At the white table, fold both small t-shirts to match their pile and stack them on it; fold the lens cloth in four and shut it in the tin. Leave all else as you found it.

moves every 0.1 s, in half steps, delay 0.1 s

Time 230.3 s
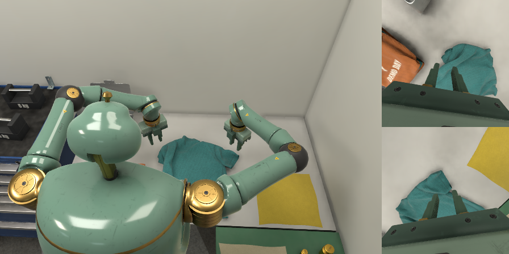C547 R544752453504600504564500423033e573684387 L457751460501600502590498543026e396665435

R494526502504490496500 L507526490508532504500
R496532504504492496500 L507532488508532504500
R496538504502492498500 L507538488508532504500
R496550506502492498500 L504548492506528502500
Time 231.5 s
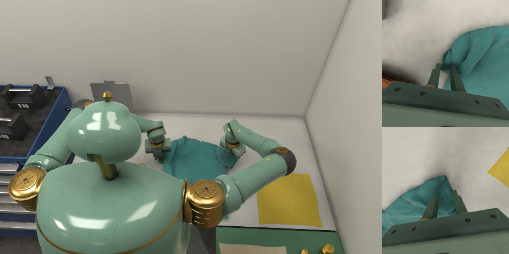C547 R544778456507599507571500430033e569696392 L458777459499599510600500510023e403681436

hold
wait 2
R496500502 L500502500
R494504504 L498504502
R494506506 L498504502
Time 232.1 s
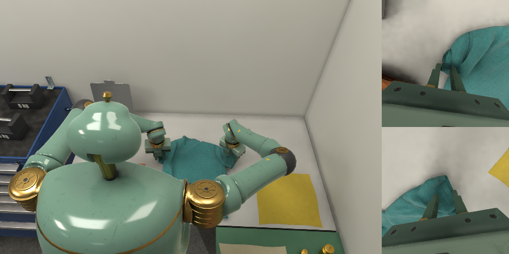C547 R543779456507599507572500430033e569696392 L458778459499599510600500510023e403681436

R494504506 L498504502
R496504504 L498504500
R498504502 L500504498
R500504500 L500504500
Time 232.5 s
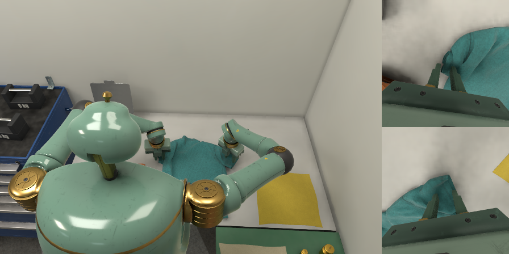C547 R542780457507599507571500430033e568697393 L458779459499599510600500510023e403682436

R500504500 L500504500
R500504500 L500504500
R500504500 L500504500
R500504500 L498504500
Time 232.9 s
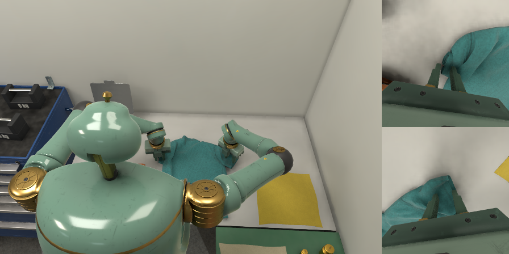C547 R542781457507599507571500430033e567697394 L458780459499599510600500510023e404683436

R500504500 L498504500
R500504500 L500504500
R500504498 L500504498
R500504498500500500497 L500506498
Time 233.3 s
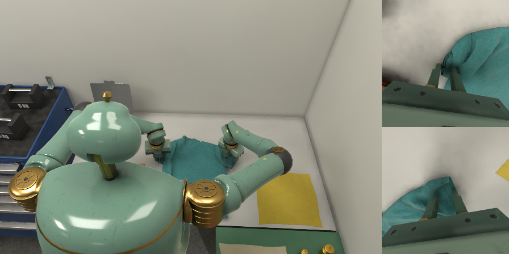C547 R542782457507599507572500430033e567698394 L458781459499599510600500510023e404683436

R500504500500500500494 L500506498500500500497
R500504502
R500506502500500500496 L500504500500500500494
R498506502 L502504500
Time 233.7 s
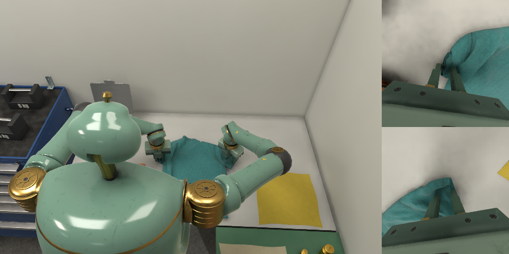C547 R542783458507599507572500430023e567698394 L458781460499599511600500510023e404684436

R498504502500500500495 L502502498500500500490
R498504502 L502502500
R498506502500500500495 L502504500498500502497
R498504502
